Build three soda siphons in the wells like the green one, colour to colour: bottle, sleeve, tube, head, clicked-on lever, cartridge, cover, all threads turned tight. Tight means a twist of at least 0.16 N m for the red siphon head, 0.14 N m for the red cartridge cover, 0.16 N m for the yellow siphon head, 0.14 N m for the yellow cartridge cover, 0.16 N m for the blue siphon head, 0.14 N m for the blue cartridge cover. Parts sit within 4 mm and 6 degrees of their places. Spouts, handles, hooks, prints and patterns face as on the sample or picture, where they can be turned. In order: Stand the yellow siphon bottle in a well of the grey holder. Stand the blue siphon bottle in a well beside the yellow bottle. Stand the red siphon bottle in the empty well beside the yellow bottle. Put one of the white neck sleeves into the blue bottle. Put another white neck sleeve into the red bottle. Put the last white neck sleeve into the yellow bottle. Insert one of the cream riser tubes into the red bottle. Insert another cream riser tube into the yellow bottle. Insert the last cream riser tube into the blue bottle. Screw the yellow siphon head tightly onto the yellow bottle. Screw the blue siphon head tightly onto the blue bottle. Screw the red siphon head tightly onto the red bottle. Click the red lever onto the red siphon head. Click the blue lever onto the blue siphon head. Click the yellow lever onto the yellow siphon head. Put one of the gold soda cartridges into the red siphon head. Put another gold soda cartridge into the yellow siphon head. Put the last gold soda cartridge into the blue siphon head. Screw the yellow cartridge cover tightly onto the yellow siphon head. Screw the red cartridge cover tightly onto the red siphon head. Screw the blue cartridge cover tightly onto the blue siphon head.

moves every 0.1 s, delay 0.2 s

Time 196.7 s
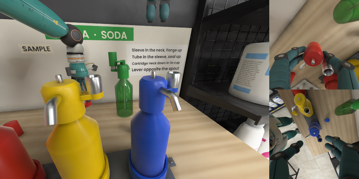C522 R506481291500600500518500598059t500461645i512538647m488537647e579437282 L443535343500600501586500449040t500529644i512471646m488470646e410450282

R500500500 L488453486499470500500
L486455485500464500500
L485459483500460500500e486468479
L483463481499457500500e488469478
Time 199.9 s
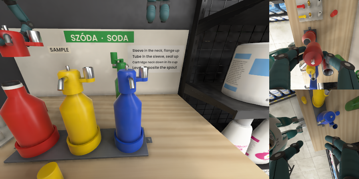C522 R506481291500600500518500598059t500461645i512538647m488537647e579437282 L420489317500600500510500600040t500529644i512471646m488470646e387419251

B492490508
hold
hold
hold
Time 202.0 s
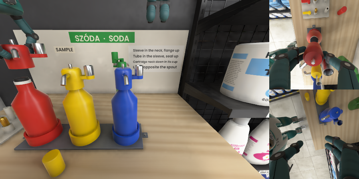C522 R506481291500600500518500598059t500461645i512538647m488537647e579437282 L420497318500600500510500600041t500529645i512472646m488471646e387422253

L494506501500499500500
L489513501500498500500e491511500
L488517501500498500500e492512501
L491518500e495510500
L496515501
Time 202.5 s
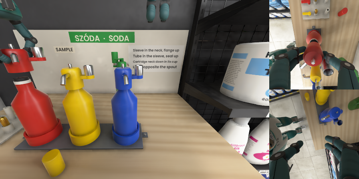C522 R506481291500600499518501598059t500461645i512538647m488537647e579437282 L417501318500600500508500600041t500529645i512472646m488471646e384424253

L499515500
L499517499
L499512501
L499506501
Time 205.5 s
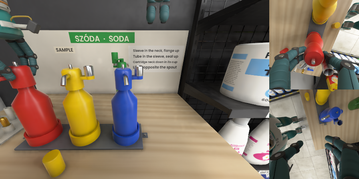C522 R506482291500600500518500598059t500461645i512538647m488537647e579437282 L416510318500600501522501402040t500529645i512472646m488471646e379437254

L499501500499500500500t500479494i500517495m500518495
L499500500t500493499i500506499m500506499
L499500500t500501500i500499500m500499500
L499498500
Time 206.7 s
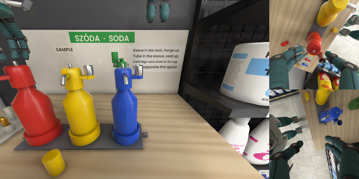C522 R506481291500600500518500598059t500461645i512538647m488537647e579437282 L415498318500600501556501417060t500540645i512462646m488462646e380431252

L500500500500449500500
L501500500500448501500
L500500500500448501500
L500500500500448500500
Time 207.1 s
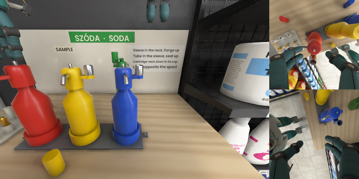C522 R506481291500600500518500598059t500461645i512538647m488537647e579437282 L415497318500600501598500478061t500540645i512461646m488462646e381429252

L500500500500449500500e504492499
L500500500500449500500
L500500501501449500500
L500501500500448500500
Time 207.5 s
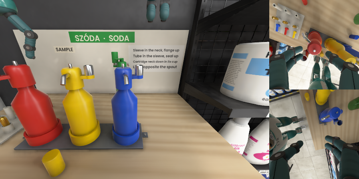C522 R506481291500600500518500598059t500461645i512538647m488537647e579437282 L415497318500600500586500552061t500540645i512461646m488462646e382427251

L500500500500449500500
L500500500500449500500e504492499
L500500500500448501500
L500499500500448501500
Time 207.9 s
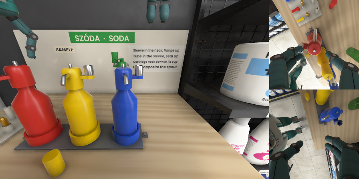C522 R506481291500600500518500598059t500461645i512538647m488537647e579437282 L415497318500600500527500596061t500540645i512461646m488462646e383425251

L499501500500448500500e499501500
L499500501501448500500
L499501500500448500500
L501499500500449500500e500499500
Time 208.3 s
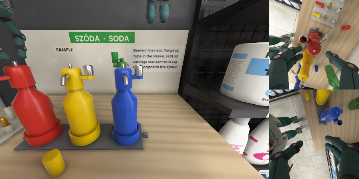C522 R506481291500600500518500598059t500461645i512538647m488537647e579437282 L415497318500600500444500583061t500540645i512461646m488462646e384424251

L500500500500449500500
L500500500500449500500
L500500500500450500500e498501500
L500500500500454501500
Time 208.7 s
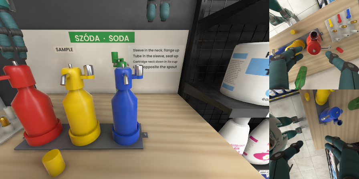C522 R506481291500600500518500598059t500461645i512538647m488537647e579437282 L415497318500600500405500531061t500540645i512461646m488462646e385423251

L499501500500469501500
L500500500500485500500
hold
hold
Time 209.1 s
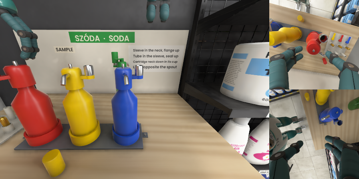C522 R506481291500600500518500598059t500461645i512538647m488537647e579437282 L415497318499600500403499476061t500540645i512461646m488462646e384423251

hold
L501507500500497500500
L501515500500495500500
L501522500500496500500
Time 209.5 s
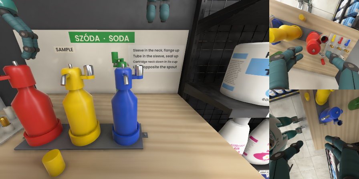C522 R506481291500600500518500598059t500461645i512538647m488537647e579437282 L415497318500600500404500474061t500540645i512461646m488462646e385423252

L501524500t500496500i500504500m500504500
L500522499t500488500i500512500m500512500
L500515500t500488500
L500508500t500492499i500506500m500506500
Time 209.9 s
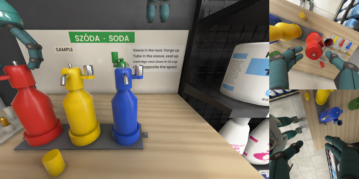C522 R506481291500600500518500598059t500461645i512538647m488537647e579437282 L416507318500600500405500469058t500538645i512463646m488463646e384426254

Lt500481495i500513497m500514497
Lt500469488i500522493m500522493
L500502500500500500500t500468486i500524492m500525492
Lt500467486i500525492m500526491
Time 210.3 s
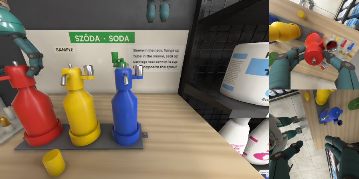C522 R506481291500600500518500598059t500461645i512538647m488537647e579437282 L415510318500600500405500469041t500529645i512471646m488471646e384427254

L500501500500503500500t500469487m500525492
L500503500500518500500t500470488i500524493
L500504500500535500500
L501505500499546500500
L501505500499551500500
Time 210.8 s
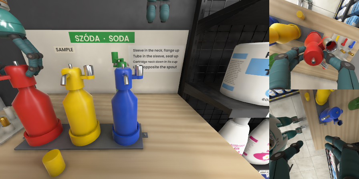C522 R506481291500600500518500598059t500461645i512538647m488537647e579437282 L415510318500600501401500486040t500529645i512471646m488471646e383428254

L500505500499552500500t500470489m500524493e498505501
L500505500499553500500i500523493
L501505500499554500500
L501505499499554500500
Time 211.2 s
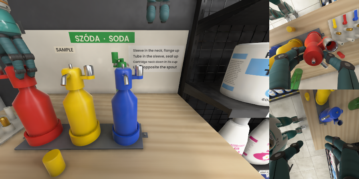C522 R506482291500600500518500598059t500461645i512538647m488537647e579437282 L415510318500600501417500556040t500529645i512471646m488471646e382431254

L501505499500553500500
L501505499500554500500e497504499
L501505499499554500500e499503501
L501505499499553500500e499505502
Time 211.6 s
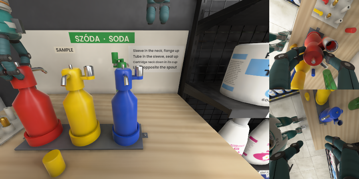C522 R506482291500600500518500598059t500461645i512538647m488537647e579437282 L416510318500600501490499600040t500529645i512471646m488471646e381433254

L501505499499554500500e497506500
L500505499499554500500e497506500
L500505498499554500500e497506500
L500505498499554500500e498504500
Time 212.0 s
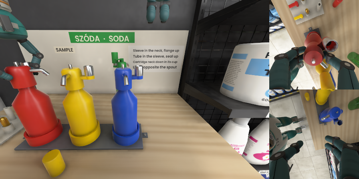C522 R506482291500600500518500598059t500461645i512538647m488537647e579437282 L416510319500600501563500578040t500529645i512471646m488471646e380435255

L501505498499553500500
L500505498499554500500
L500505498499554500500
L500505498499553500500
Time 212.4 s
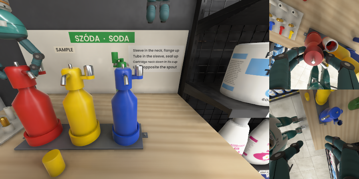C522 R506481291500600500518500598059t500461645i512538647m488537647e579437282 L416510318500600501598500520040t500529645i512471646m488471646e379436255

L500505498499553500500t500472489e499504501
L500505498499554500500e499503500
L500505499499554500500e498505500
L499505499499553500500e498505500
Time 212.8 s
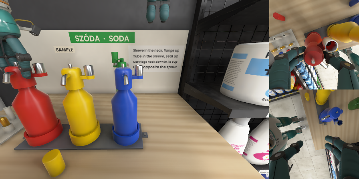C522 R506481291500600500518500598059t500461645i512538647m488537647e579437282 L416510318500600501584501446040t500529644i512471646m488471646e378438254

L499505499499548500500e498504500
L500504499499541500500e499502500
L500504499499525500500e499504501
Le499503500
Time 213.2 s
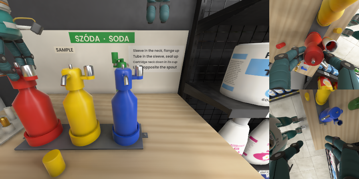C522 R506481291500600500518500598059t500461645i512538647m488537647e579437282 L416510318500600501521501402040t500529644i512471646m488471646e378439254

hold
hold
L500502499t500477493i500518496m500519495
L500501499t500492498i500506499m500507499
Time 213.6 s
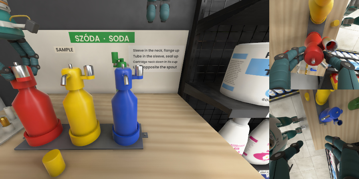C522 R506481291500600500518500598059t500461645i512538647m488537647e579437282 L416510318500600501513501401041t500529644i512471646m488471646e377440254

L500501499t500501500i500499500m500499500
L500499499
L500488499t500501500i500499500m500499500
L500476500500499500500t500502500i500498500m500498500
L500471501500489500500t500508500i500493500m500493500
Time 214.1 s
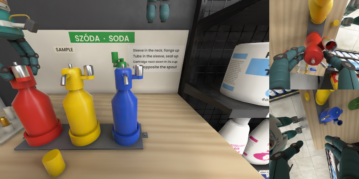C522 R506481291500600500518500598059t500461645i512538647m488537647e579437282 L416509317500600500513500401045t500531645i512469646m488468646e377439254

L500475500500476500500t500509500i500492500m500492500
L500486500500462500500i500494500m500494500e503490498
L500495500500452500500
L500500500500447500500
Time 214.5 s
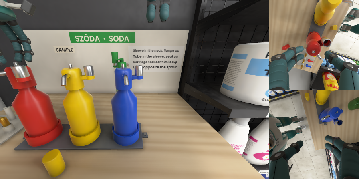C522 R506481291500600500518500598059t500461645i512538647m488537647e579437282 L416498318500600501552501415061t500540645i512461646m488461646e378435252

L500500500500446500500
L500500500500447500500e502496500
L500500500500446500500
L500500500500446500500
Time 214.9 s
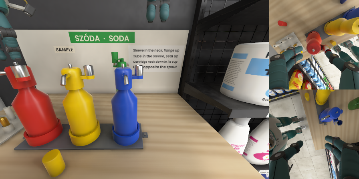C522 R506481291500600500518500598059t500461645i512538647m488537647e579437282 L416498318500600500594500467062t500540645i512461646m488461646e379434252

L500501500500447501500e503494500
L500501500500447501500
L500500500500446500500
L500500500501446500500
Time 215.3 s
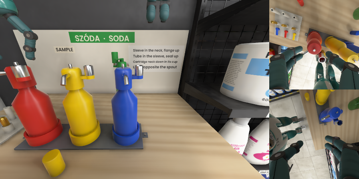C522 R506481291500600500518500598059t500461645i512538647m488537647e579437282 L416498318499600500590500544062t500540645i512461646m488461646e380431252

L500500500501446500500e503493499
L500500500500447500500
L500500500500446500500
L500501500500446500500
